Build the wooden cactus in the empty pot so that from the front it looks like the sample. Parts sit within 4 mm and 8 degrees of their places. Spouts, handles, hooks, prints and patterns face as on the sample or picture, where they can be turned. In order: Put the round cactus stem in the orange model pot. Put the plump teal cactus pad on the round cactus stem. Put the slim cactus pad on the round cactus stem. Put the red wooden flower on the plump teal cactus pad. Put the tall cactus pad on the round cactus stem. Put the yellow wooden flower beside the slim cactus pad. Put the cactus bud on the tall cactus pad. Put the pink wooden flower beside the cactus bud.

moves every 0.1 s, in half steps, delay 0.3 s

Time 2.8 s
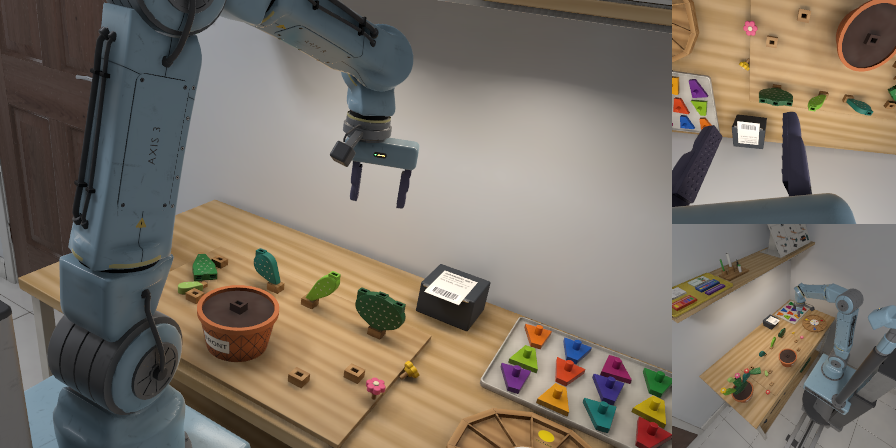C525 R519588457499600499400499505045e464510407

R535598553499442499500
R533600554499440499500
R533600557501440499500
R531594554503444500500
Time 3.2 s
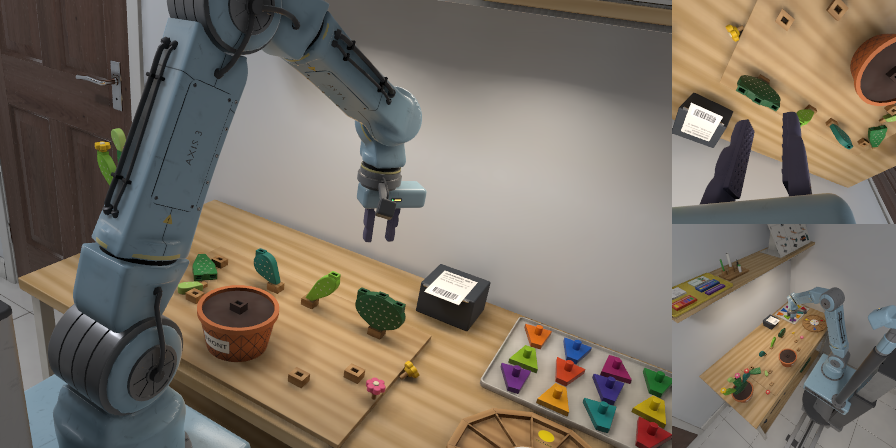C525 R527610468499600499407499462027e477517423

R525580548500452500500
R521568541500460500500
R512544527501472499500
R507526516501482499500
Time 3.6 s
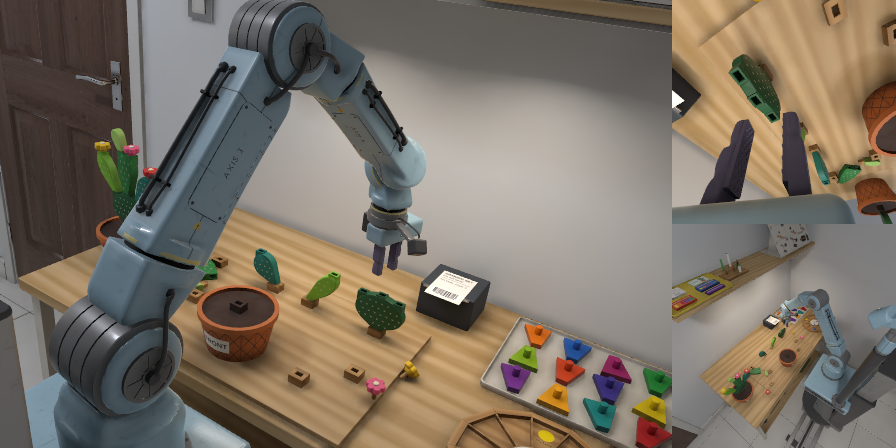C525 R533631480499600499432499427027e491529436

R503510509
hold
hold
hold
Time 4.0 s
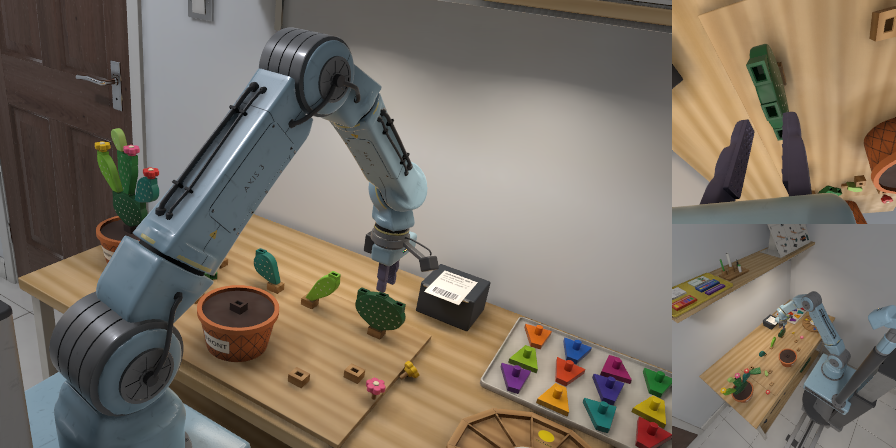C525 R536640485499600499447499415027e495534440

R497514500
R494528500
R494542500
R497548500
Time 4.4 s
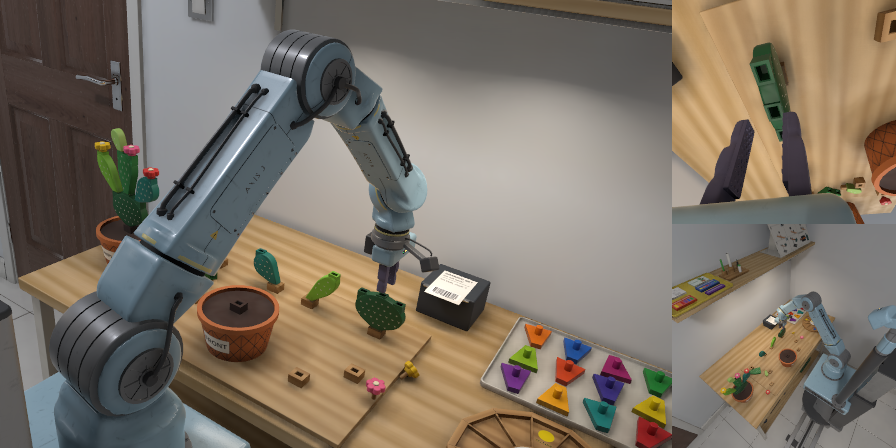C525 R536640485500600500447499415027e495535440

R500538500500498500500
R501522499
R501510501
R503504503
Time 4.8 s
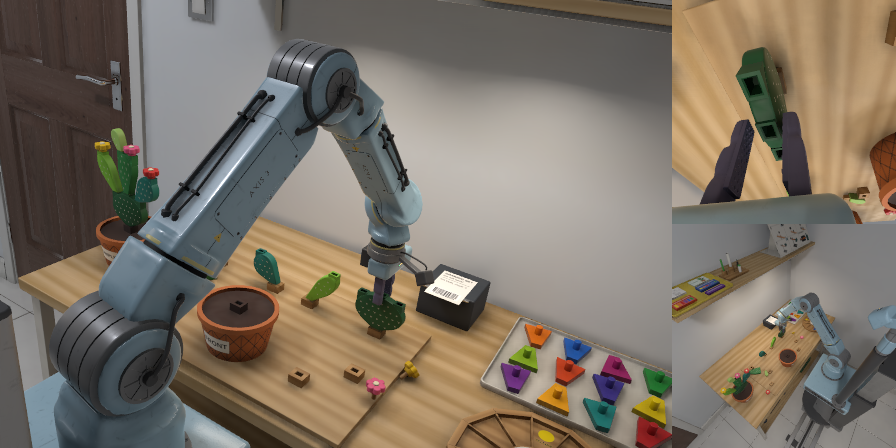C525 R535649485499600499447499415027e498539443

hold
hold
R500500500500500500472
hold
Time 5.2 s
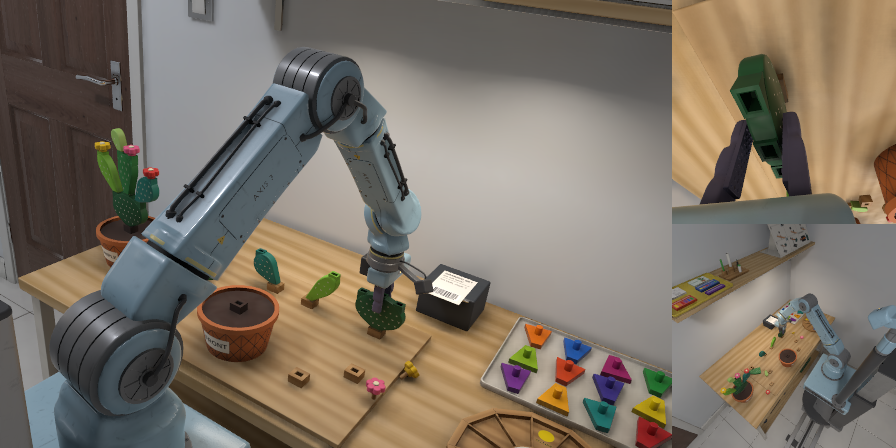C525 R535651486499600499448499415027e499540444

hold
hold
hold
hold
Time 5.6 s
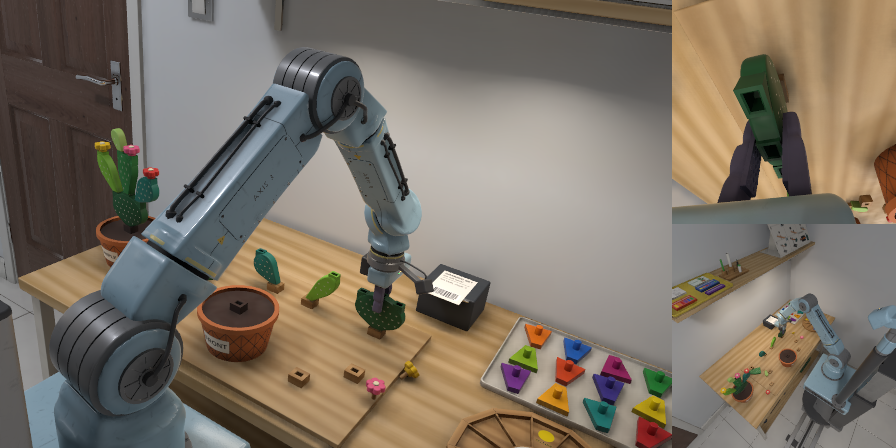C525 R535651486499600499448499415017e499540444

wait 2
R500488500
R497476500
R492466497
R479464493
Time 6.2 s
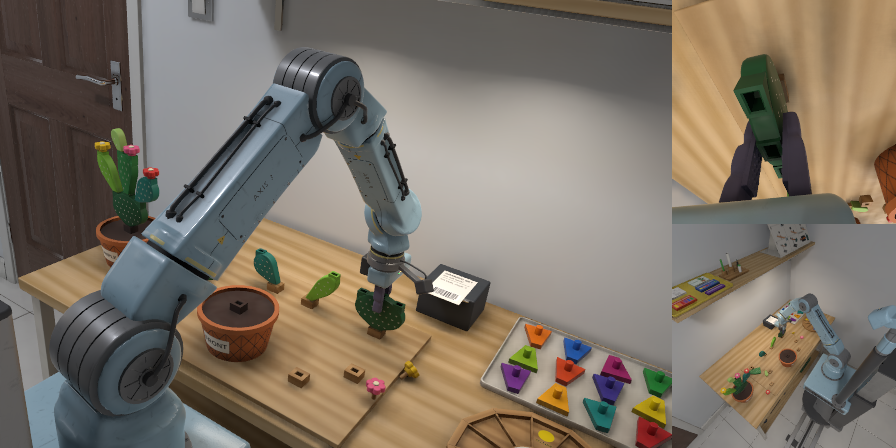C525 R535651486499600500448499415017e498540443

R455460485
R431460478
R414456472
R404452471500502503500
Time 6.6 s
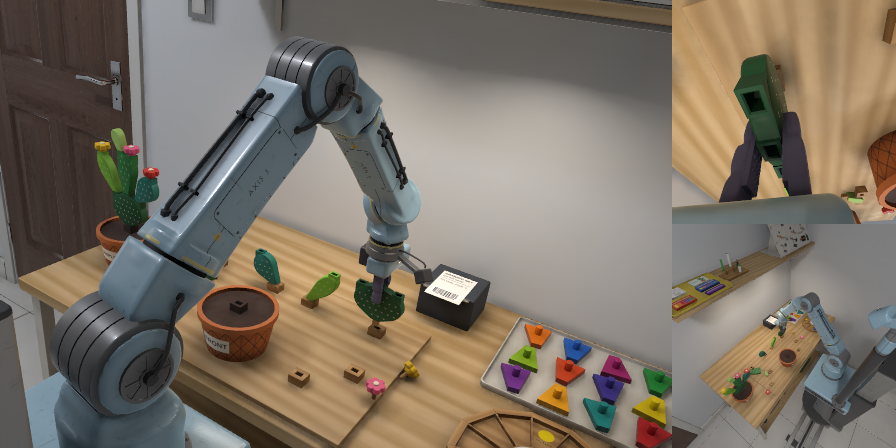C525 R532644484500600499448499415017e493533439

R397450472
R397452475499500501500
R394458475
R394464475
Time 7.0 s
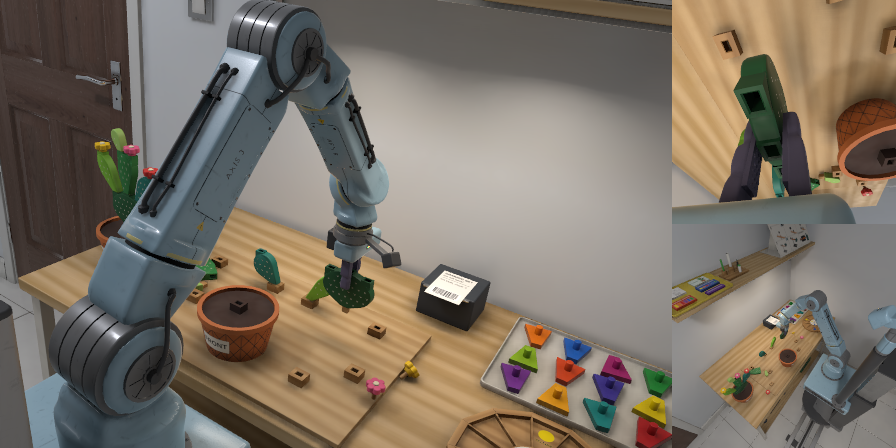C525 R513634479499600500447499415017e479522431

R394474478
R397486480
R412498485
R432506488
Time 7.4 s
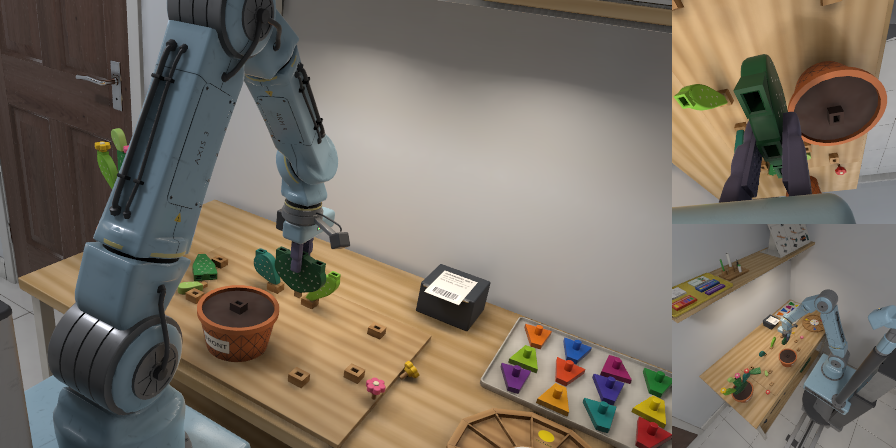C525 R490625473499600499447499415017e465514421

R455510491
R473508495
R489504500
R497502500
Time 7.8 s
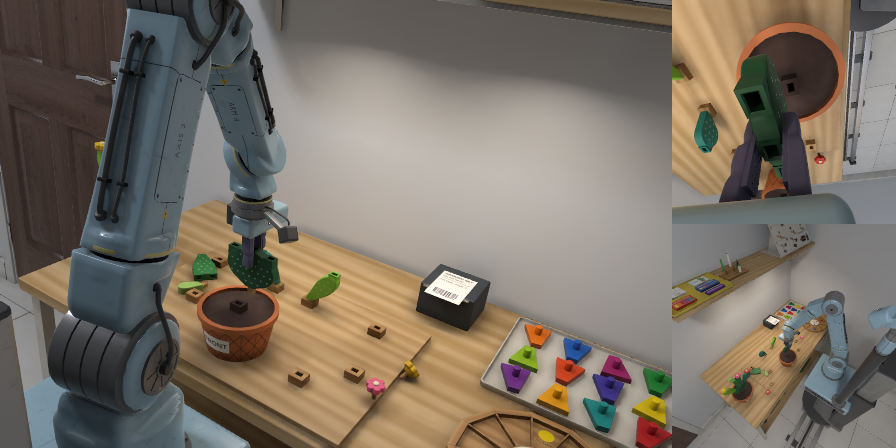C525 R472625469499600499447498415017e459512418

hold
R500500500
hold
R500504500
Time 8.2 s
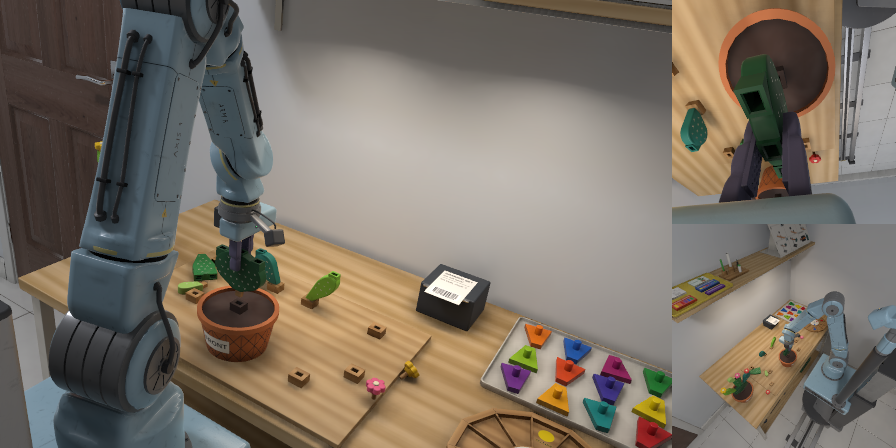C525 R470626469499600499447498415017e459512418

R500510500
R500512500
R500510500
R499510499
R499510499
R500510500
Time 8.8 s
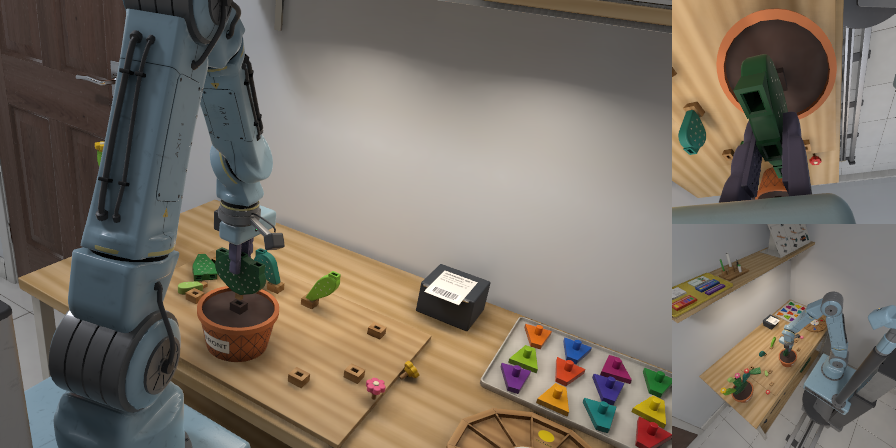C525 R470628469499600499447498415017e459513420

R500512500e496504513
R499512501
R499512501
R500514500
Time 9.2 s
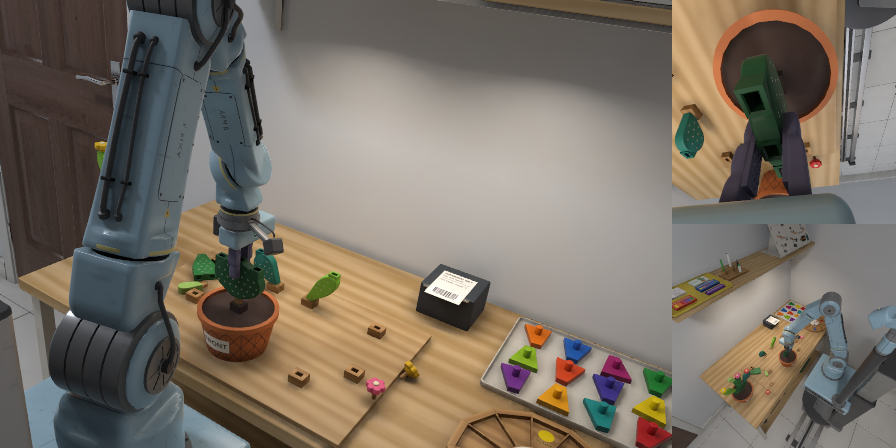C525 R470630469499600499447498415017e459513422

R500514500499500501500
R500514500
hold
hold
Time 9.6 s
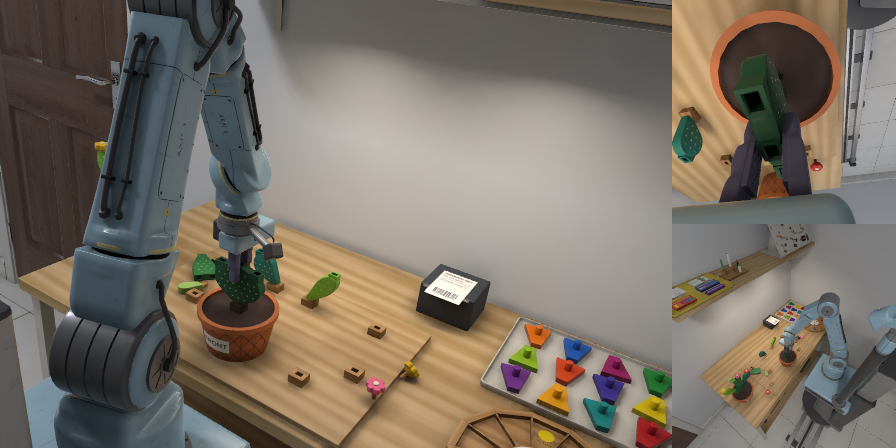C525 R470632469499600499447498415017e459514424

R500504500
R500500500
hold
R500500500500500500510
R500500500500500500508
hold
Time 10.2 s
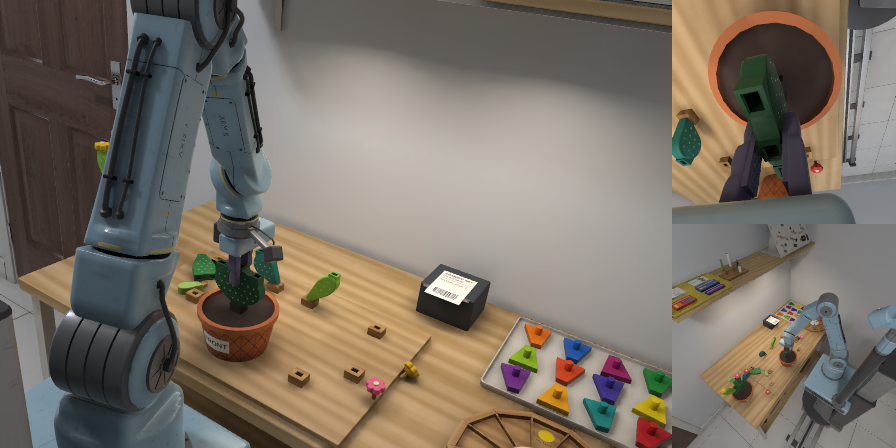C525 R470633469499600498447498415017e460514424

hold
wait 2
R499488499
R497472497
R499458499
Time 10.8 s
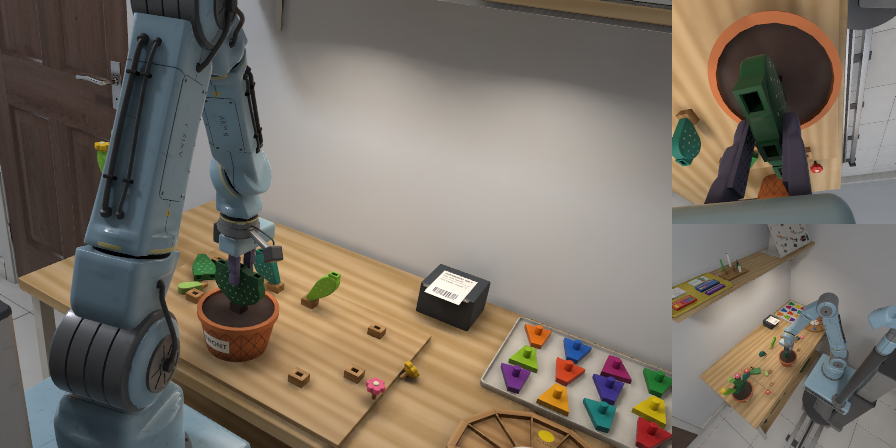C525 R470633469499600498447498415025e460514425

R503454509
R512462533
R521474561500500500503
R526496589499500499500
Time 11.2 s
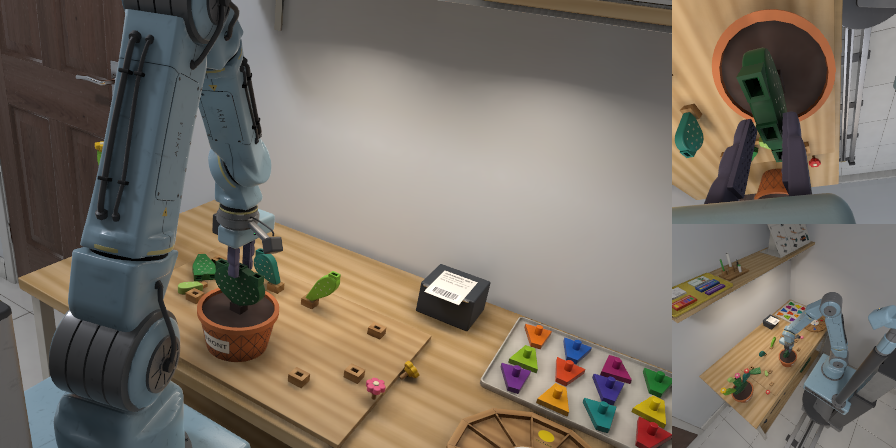C525 R469626469499600498447498415025e458512418

R526518604499500496500
R523542606499500496500
R520556601
R516564596500500497500
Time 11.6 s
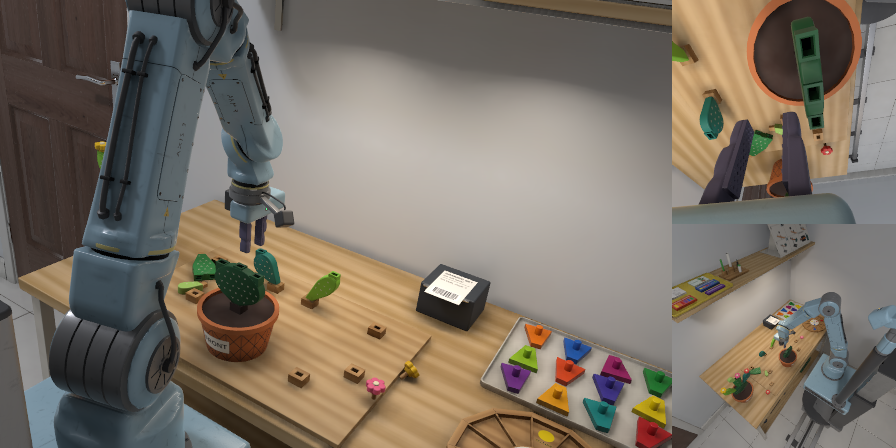C525 R474623484500600498447498415028e461517430

R513566593499500496500
R509556578
R508544565
R505526545501500499500
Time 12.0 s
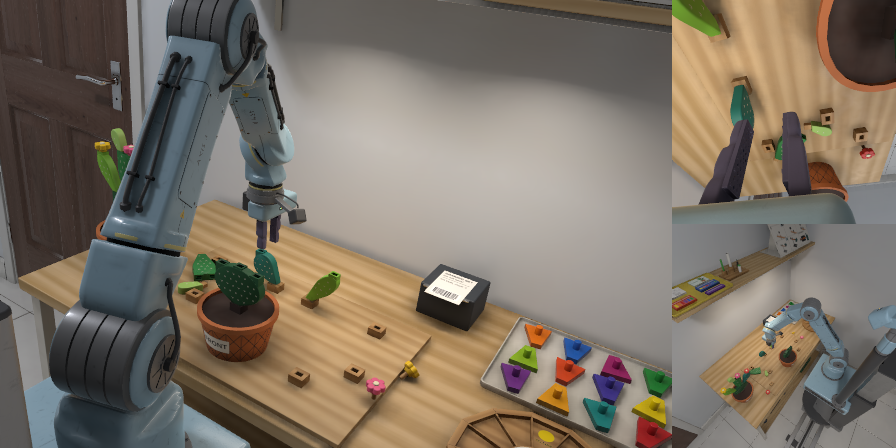C525 R478635506502600497447498415028e465530450

R501514527
R500506511
hold
hold
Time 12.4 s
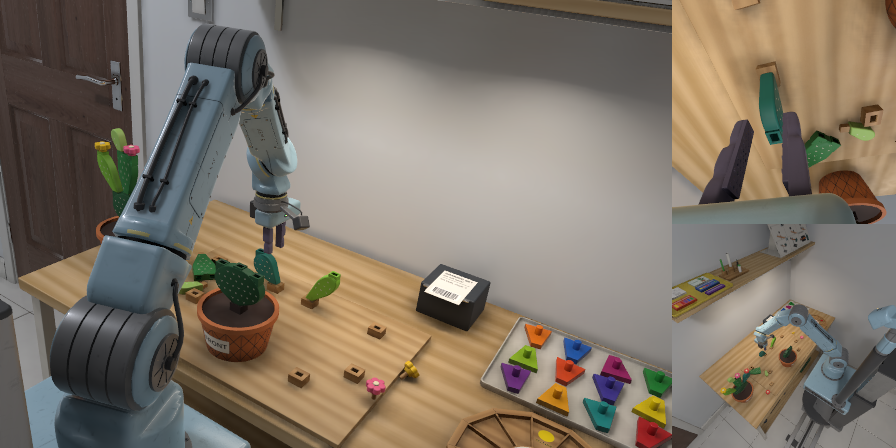C525 R479643518503600496447498415028e466539459

hold
R501516499499500499500
R503534497
R503552497e497526523
R503558497
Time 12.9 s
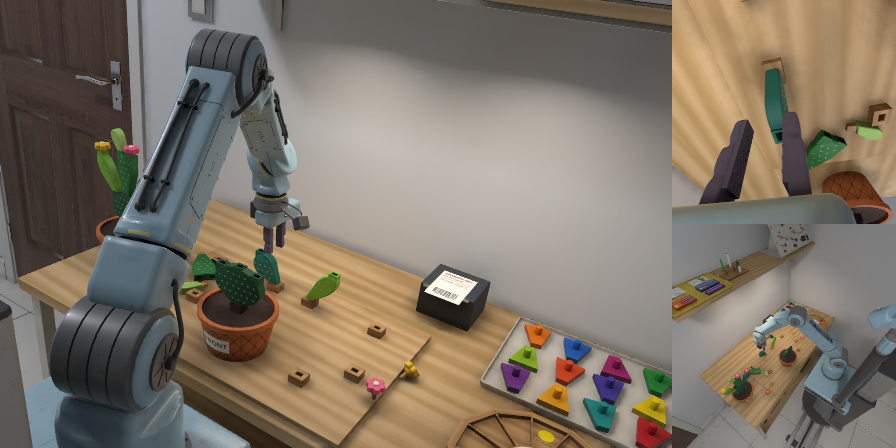C525 R479644519503600496447499415028e466540460

R501548499
R501528499
R501512501
R501504504
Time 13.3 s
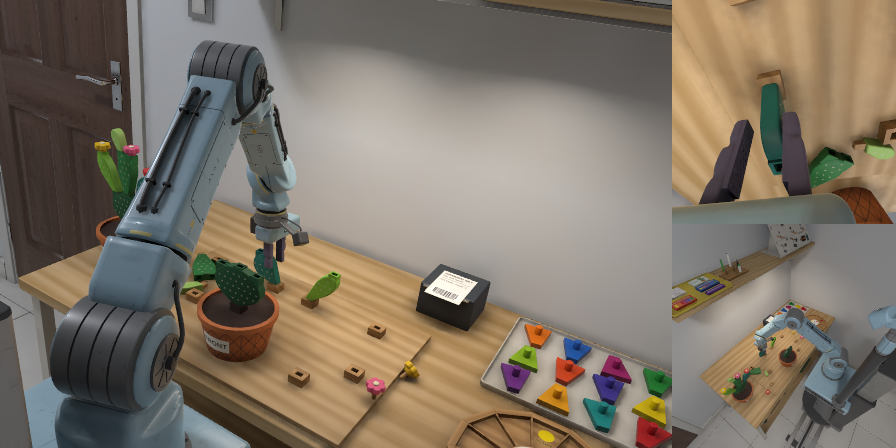C525 R480655519504600496447498415028e466546465

hold
hold
R500500500500500500472
hold
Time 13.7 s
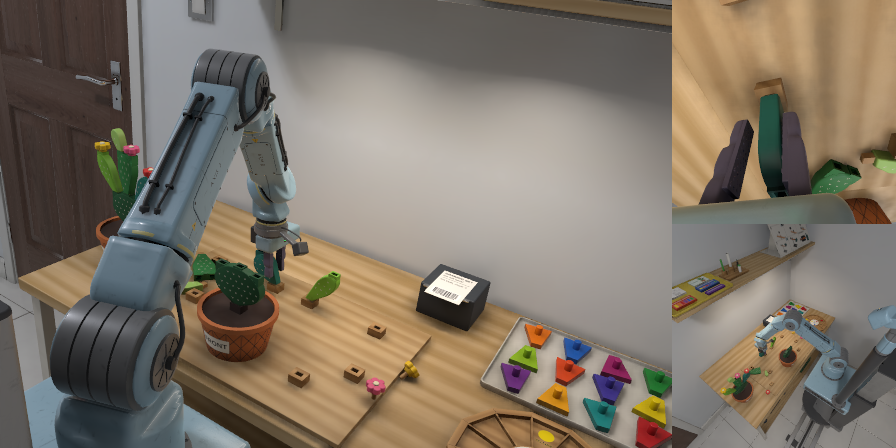C525 R480658519504600496447498415028e466547466

hold
hold
hold
hold
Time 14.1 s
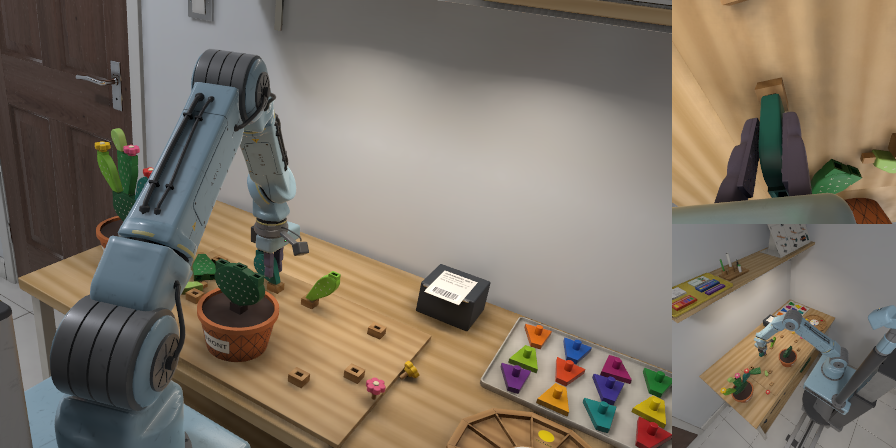C525 R480658519504600496447498415017e466547466

R500488500
R499474499500502500500
R497466494500508500500
R499464487500518500500
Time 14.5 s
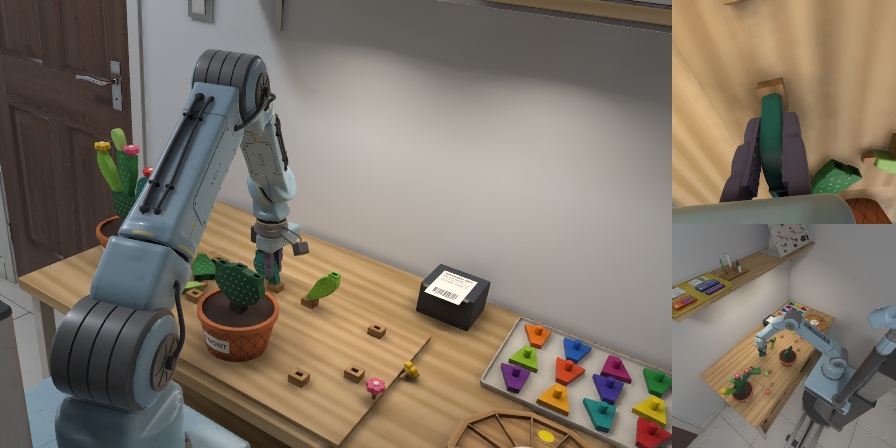C525 R480657519504600496447499415017e466546466

R500462475500536500500
R502460462501554501500
R503456455501566501500
R503454452500574500500
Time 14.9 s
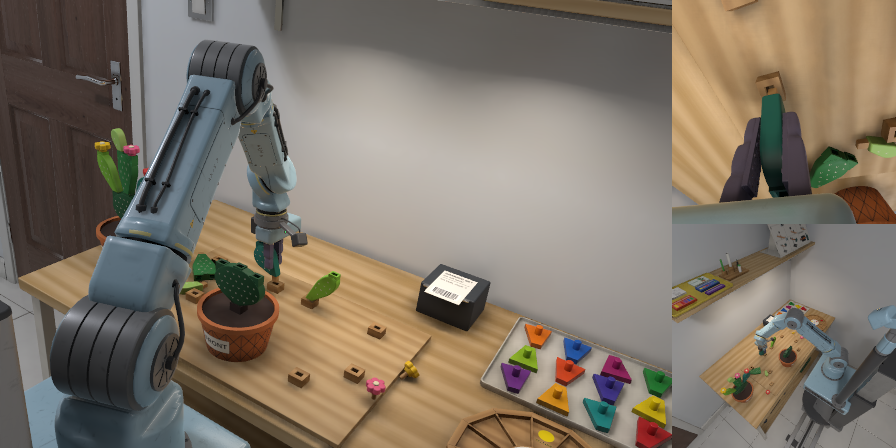C525 R480650517503600496438499421017e464541461

R501454452500574500500
R501454455501574501500
R501454455501574501500
R501454455500576500500
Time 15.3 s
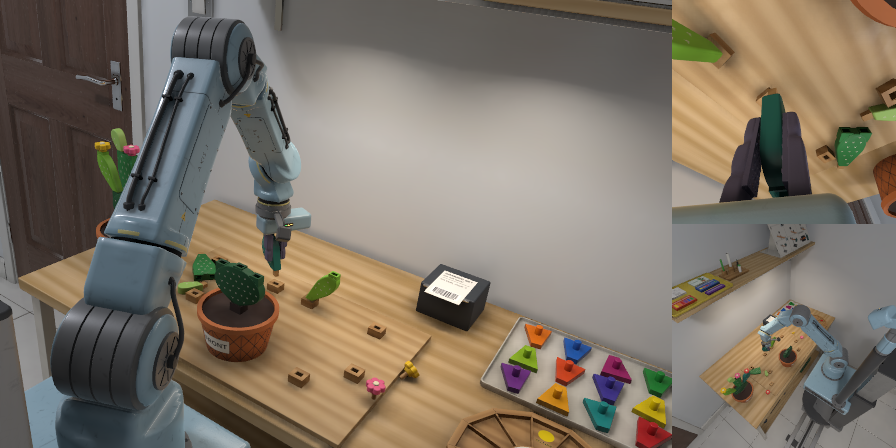C525 R481640507501600495407499462017e460531452

R499458456500574500500
R500460458500574500500e471472461
R502460456500576500500
R500462458500576500500
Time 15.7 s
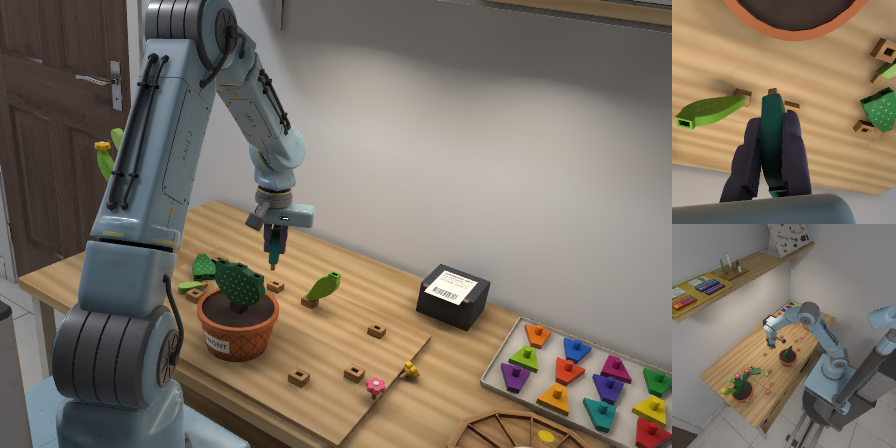C525 R481630497499600496402499518017e455524443

R500466458500576497500
R499468459500576497500
R499472459500574500500
R502476459500576500500
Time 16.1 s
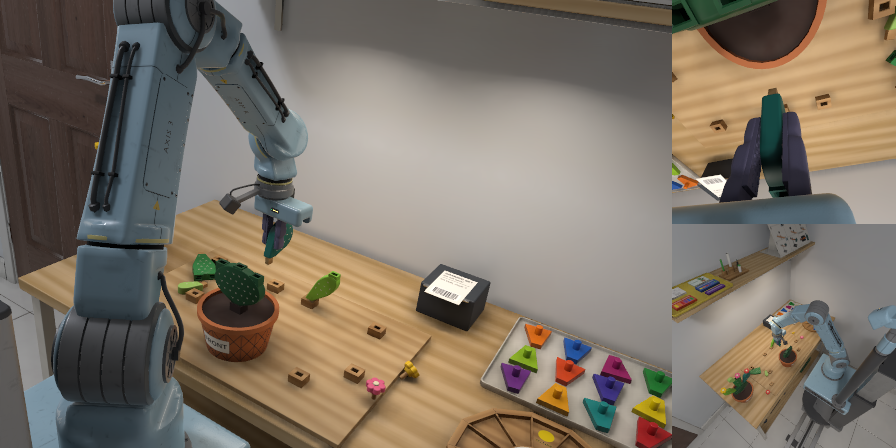C525 R481622488497600498428500570017e449518433

R500480458499576499500
R500484460499576499500
R500488460499576499500
R499494462500572500500e486492474
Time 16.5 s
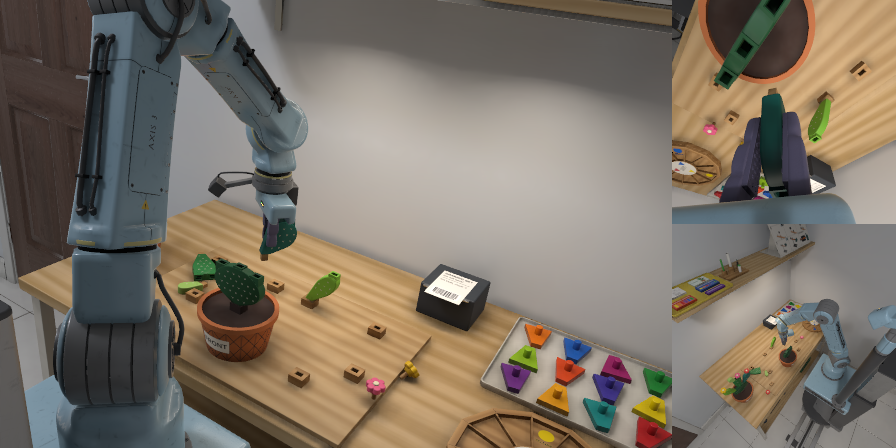C525 R481616479498600499477500597017e446514424

R500502469500560500500
R500506475499550499500
R502506482499534499500
R502504490500520500500
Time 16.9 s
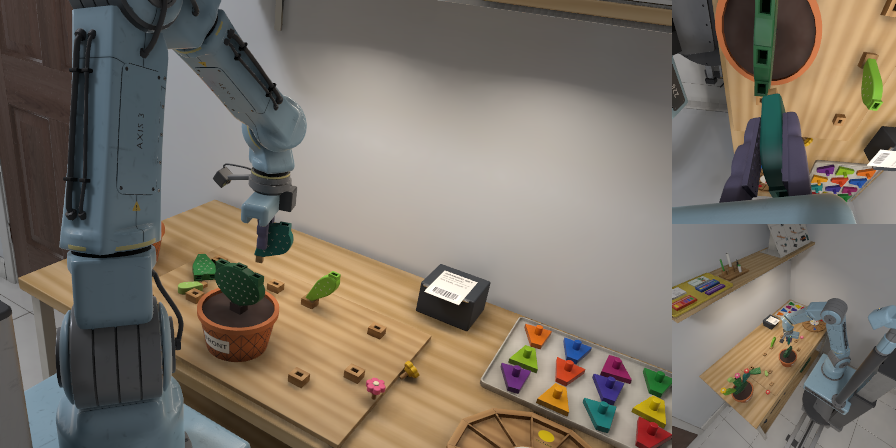C525 R481614470499600499532501595017e443512418

hold
R500502500500502500500
hold
hold
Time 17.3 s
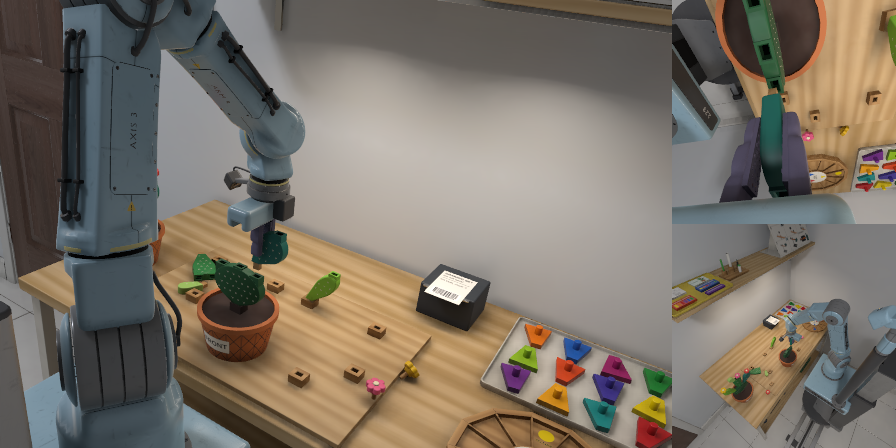C525 R481615467499600499553501585017e443511418

hold
R500504500
R500508500
R500510500
R500512500
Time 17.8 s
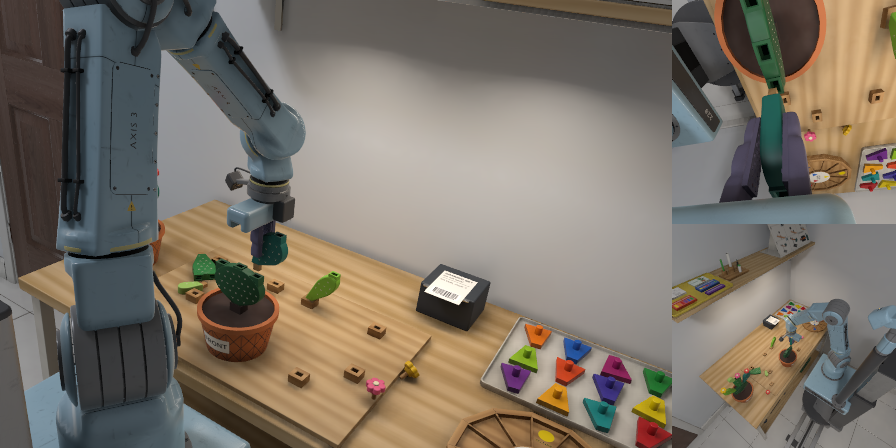C525 R481615467499600499553501585017e443512418

R499512501
R499512501
R500510500
R500510500
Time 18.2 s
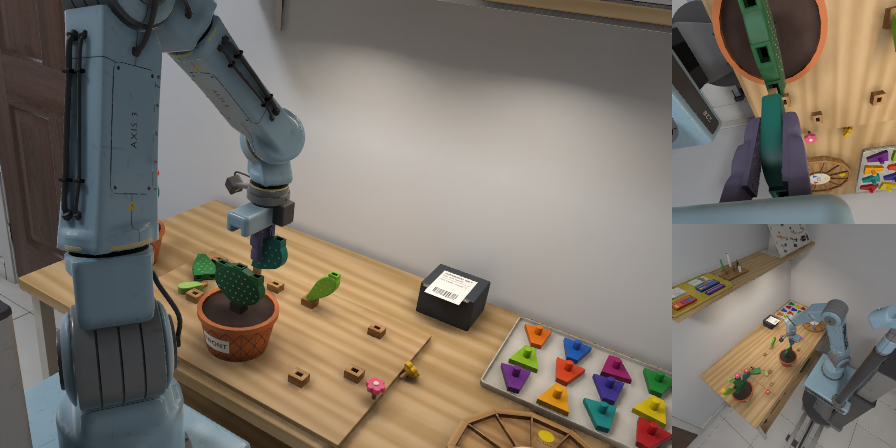C525 R481618467499600499553501585017e442512420

R499512499
R499514499
R500514500
R500514500
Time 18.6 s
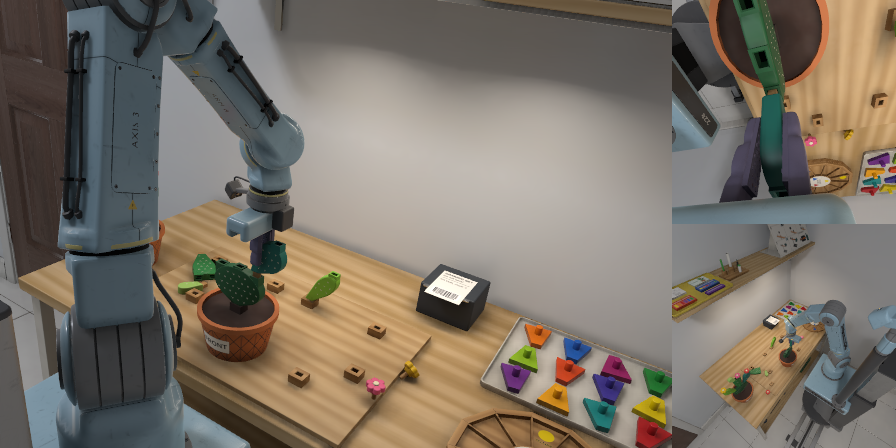C525 R481620467499600499553501585017e442513422

R500510500
hold
hold
R497502500499502499500
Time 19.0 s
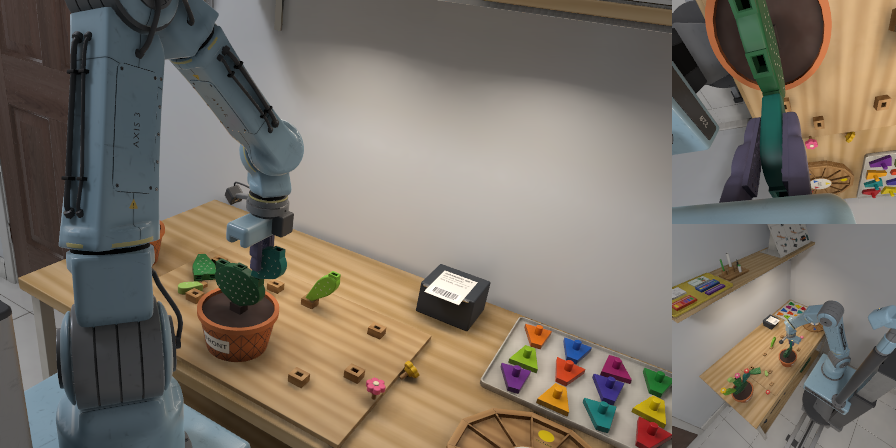C525 R481622467499600499553501585017e442514424

R497498500
hold
R500500500500500500510
R500500500500500500508
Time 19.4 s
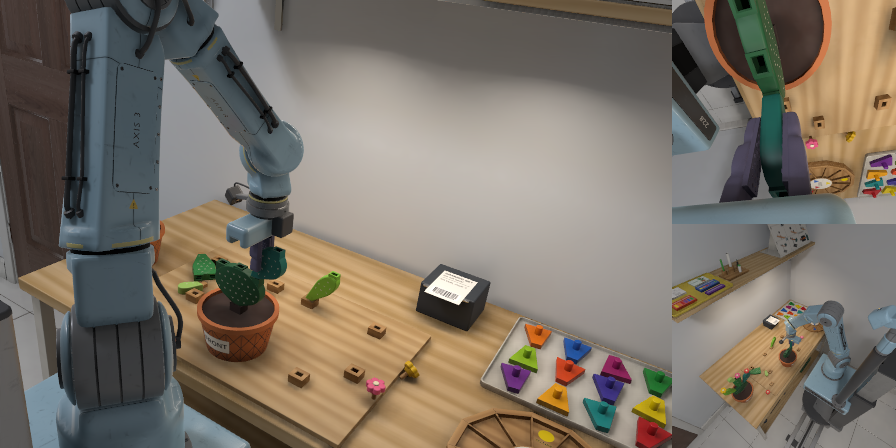C525 R481622467500600499553501585017e442514424

hold
hold
hold
hold
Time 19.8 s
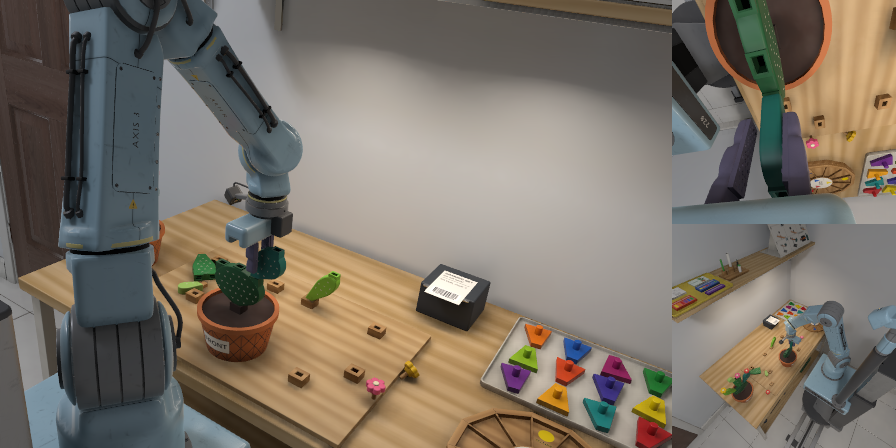C525 R481622467500600499553501585025e442514424

R501488501
R503472503
R503454503
R501446504
R504452516
R511468531
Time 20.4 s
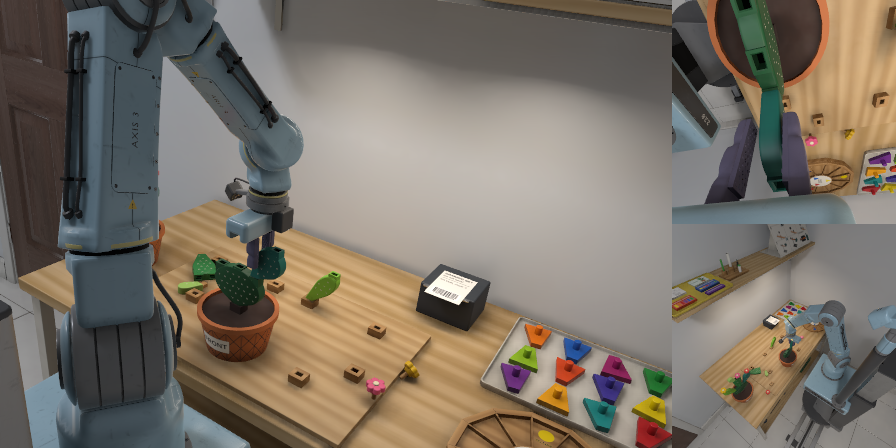C525 R482617467500600499553501585025e442512419

R526490555
R539510577500500500503
R549536584
R551556578501500501500
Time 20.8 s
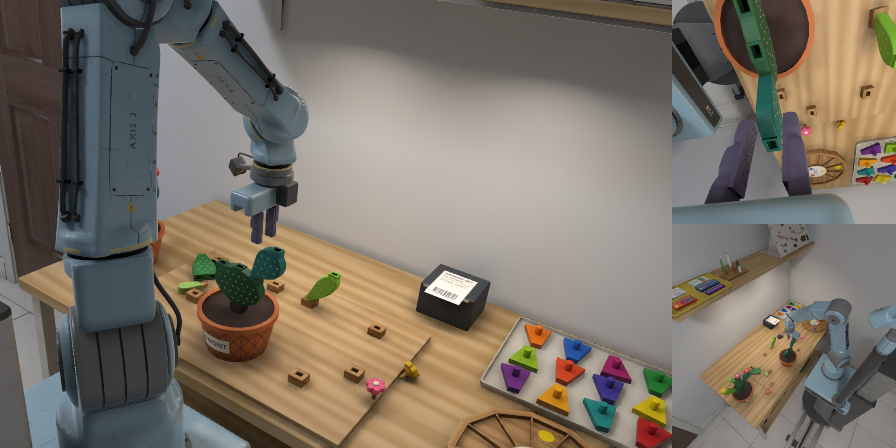C525 R483608472500600499553501585025e442513421

R554570570503500503500
R554578564
R553580557504498501500
R550578554504498504500
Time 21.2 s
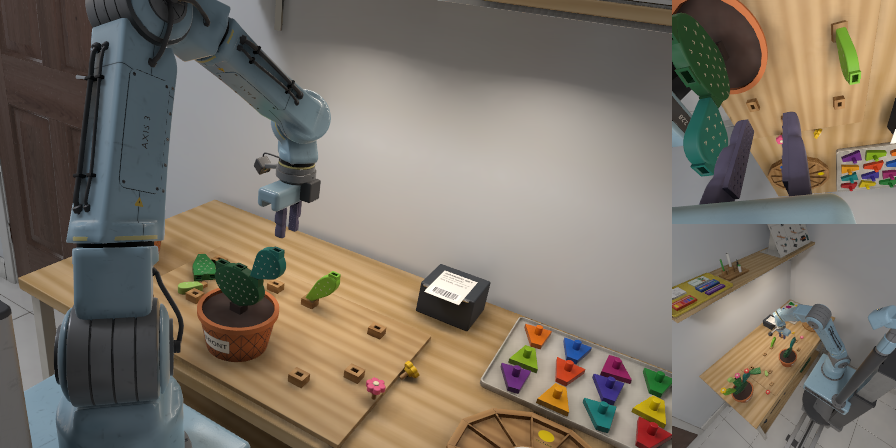C525 R494618490498600499554502584028e446524444

R545566546
R536550537
R524530527503500500500
R515518516
